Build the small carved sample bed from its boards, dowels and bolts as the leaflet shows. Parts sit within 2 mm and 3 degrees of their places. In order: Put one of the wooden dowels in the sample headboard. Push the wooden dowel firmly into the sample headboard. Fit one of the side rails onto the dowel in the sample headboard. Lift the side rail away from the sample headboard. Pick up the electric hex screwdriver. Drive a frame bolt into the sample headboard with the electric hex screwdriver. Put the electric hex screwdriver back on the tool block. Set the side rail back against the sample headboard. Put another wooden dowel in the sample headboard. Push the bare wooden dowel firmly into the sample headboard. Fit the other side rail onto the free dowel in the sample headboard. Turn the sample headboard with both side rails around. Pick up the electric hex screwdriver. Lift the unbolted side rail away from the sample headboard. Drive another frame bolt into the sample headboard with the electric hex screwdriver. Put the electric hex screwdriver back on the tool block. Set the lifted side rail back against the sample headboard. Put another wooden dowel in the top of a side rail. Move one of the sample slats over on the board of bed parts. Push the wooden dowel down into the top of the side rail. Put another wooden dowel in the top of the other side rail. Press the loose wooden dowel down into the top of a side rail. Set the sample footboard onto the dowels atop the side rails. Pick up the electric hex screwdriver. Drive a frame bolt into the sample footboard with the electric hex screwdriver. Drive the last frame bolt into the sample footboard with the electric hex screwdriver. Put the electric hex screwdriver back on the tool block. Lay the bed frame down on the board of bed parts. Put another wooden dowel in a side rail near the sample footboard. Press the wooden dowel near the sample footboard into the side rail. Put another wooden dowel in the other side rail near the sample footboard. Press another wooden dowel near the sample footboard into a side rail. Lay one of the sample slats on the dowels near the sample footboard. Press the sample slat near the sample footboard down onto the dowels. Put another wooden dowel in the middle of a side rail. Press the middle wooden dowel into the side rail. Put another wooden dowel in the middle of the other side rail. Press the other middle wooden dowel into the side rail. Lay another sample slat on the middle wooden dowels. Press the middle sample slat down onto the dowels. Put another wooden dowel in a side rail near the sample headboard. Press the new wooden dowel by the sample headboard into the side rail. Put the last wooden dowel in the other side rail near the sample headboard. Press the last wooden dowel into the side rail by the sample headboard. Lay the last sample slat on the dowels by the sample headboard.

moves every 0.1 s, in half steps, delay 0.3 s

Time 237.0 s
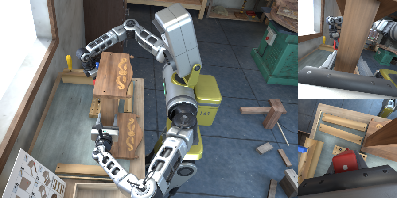C542 R455738544533593519550500413042e494665571 L476713456500500600600500500060e517687348

R504500502
R501500504
R498500504
R497500503
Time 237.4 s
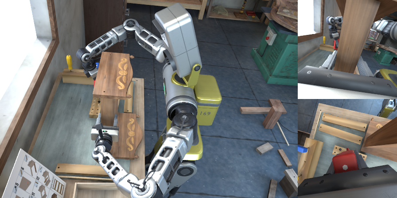C542 R455738544532593519550500413042e494665572 L476713456500500600600500500060e517687348

R497500500
R499500498
R500500497
R502500499
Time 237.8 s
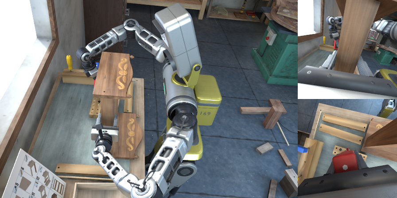C542 R455738544533593519550500413042e494665572 L476713456500500600600500500060e517687348

hold
hold
hold
R500490500
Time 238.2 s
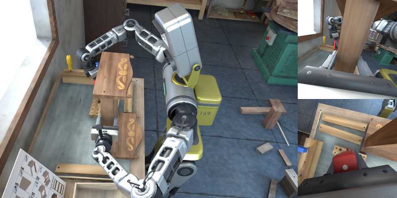C542 R455738544533593519550500413042e494665572 L476713456500500600600500500060e517687348

R500478500
R500462500
R501448502
R500434510499488498500
R499424521498474494500
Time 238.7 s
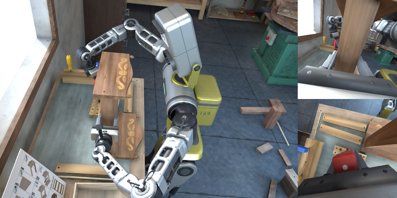C542 R455734544533593519550500413042e495663572 L476713456500500600600500500060e517687348

R500414538498456491500
R501406556497438487500
R501402568496426485500e530464515
R499400572496418485500e538450513
